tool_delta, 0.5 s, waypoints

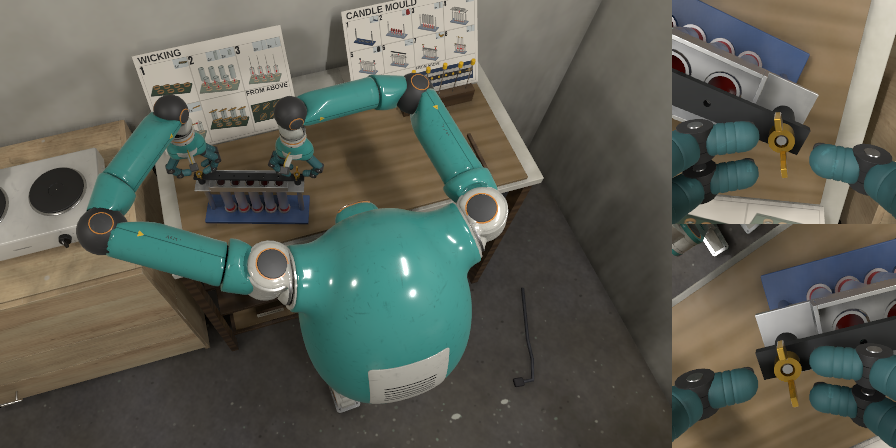R -117 1131 752, -2 100 0, -97 -2 22, 27, tips 0 -23 129, 12 21 130, -12 21 131. L -371 1127 758, 0 100 1, -94 0 -35, 26, tips 0 22 130, 12 -21 131, -12 -21 131. Base. Camera 2193, -2 88 47, 100 2 0

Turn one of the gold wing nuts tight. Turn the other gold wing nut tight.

R500500507500500480499t500500500i500500500m500501500 L500500507500500480499t500500500i500500500m500500500 B501500500
